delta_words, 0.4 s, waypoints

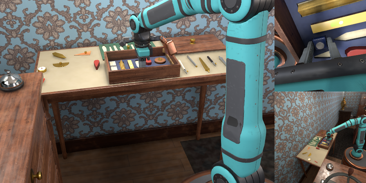R 11 660 1236, 0 100 0, -18 0 98, 36. Camera 688, -1 53 85, 100 2 0

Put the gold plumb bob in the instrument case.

R left 1 up 11 tipaway 0
